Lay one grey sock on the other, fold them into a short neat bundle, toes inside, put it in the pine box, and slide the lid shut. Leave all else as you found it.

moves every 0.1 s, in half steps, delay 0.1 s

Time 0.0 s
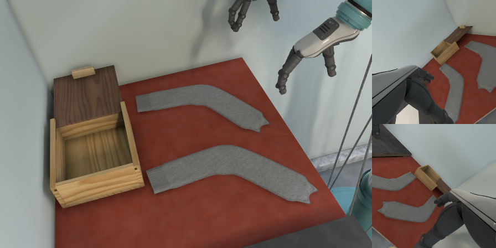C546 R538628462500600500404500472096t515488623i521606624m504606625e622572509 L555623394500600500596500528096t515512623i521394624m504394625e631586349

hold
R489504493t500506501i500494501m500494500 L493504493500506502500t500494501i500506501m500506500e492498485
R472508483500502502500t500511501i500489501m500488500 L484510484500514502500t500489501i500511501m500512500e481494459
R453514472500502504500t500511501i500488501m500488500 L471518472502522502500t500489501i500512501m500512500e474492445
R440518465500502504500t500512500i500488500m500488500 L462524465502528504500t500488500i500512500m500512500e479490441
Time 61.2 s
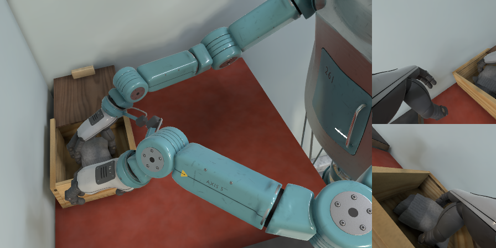C546 R426680398482598491411480459074t515502625i521591625m504591626e514643456 L446649347475595521596521520060t515491624i521416625m504416625e547617309

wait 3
R500476500t500494500i500507500m500506500
R500448502t500491500i500510501m500509500
R500422504500500502500 L500500502
R501410510i500503500 L500504504
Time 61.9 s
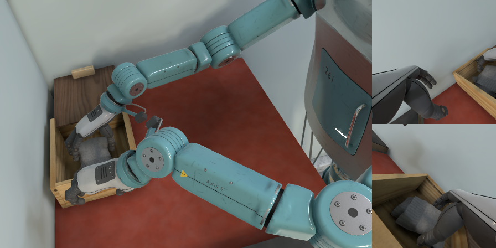C546 R426675399482598491411480459085t515497625i521597626m504596626e513642456 L446649347475595521596521520060t515491624i521416625m504416625e547617309

R500410532502504500500 L497514512
R500420554502508500500 L494522521
R497438576502510500500e490486553 L493530529
R496452588502510500500e493488560 L492532531
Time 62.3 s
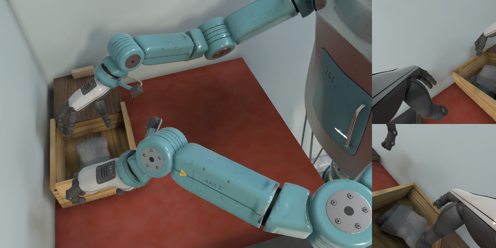C546 R426657405480598492410479462091t515493625i521597627m504600626e511637461 L445652349475595521596520520060t515491624i521416625m504416625e546618311

R489470595508512499500 L493532527
R481484596514512498500 L493528523
R473494596518512498500 L496528520
R469500595520510498500 L494526515
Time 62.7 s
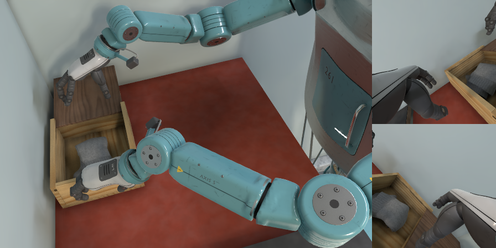C546 R423650425480598499407481468090t515493625i521597627m504600626e510634472 L444658355475595521596521520060t515491624i521416625m504416625e544621315

R469502595522510499500 L496524514
R469502595522512501500 L496524514
R469502595522512501500 L496526514
R469504595522510499500 L496526516
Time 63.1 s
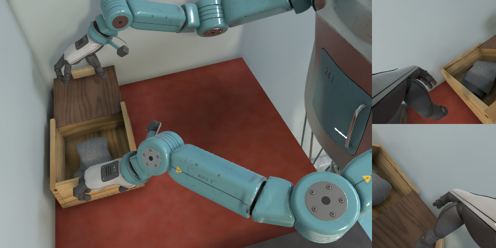C546 R417649445482597515405486473090t515493625i521597627m504600626e509630477 L443663358475595521596520520060t515491624i521416625m504416625e543624319

R467506591520510498500 L496526516
R471512581518510500500 L496526518
R477526556512506501500 L494528521
R482534532 L493528523
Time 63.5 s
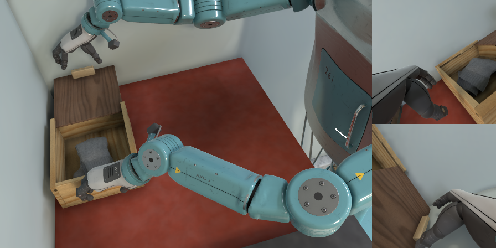C546 R410651465484594531403491479090t515493625i521597627m504600626e507625479 L442669362475595521596521520060t515491624i521416625m504416625e542627322

R490526513 L496518518
hold
hold
R500500498
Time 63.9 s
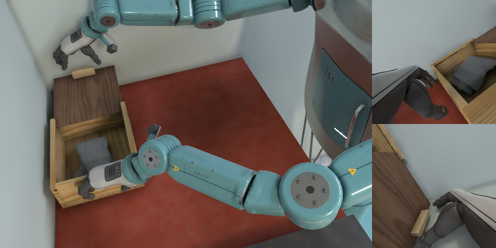C546 R408656469484593533403491479090t515493625i521597627m504600626e507625478 L441673365475595521596521520060t515491624i521416625m504416625e541628326

hold
R500506502 L498500502
R499516506 L497502506
R497524508500500498500 L497504512
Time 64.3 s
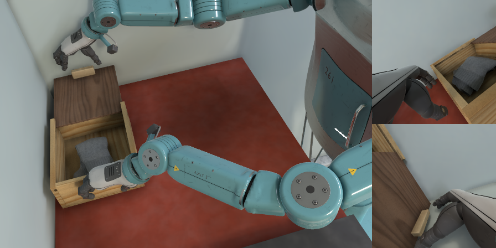C546 R408657470484593533403491479090t515493625i521597627m504600626e507625478 L441673365475595521596521520060t515491624i521416625m504416625e541628326

R497526508 L497504512
R497524508 L497504512502500502500
R499526508500502500500 L497504512
R499520506 L497504508500500500500
